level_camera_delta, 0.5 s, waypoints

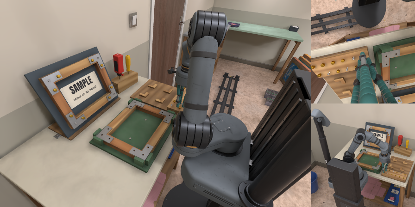R 167 530 681, 0 100 1, 6 1 -100, 20. Base. Camera 582, 4 62 79, 100 -7 0

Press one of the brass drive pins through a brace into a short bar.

R500516500499500499480 B500499500
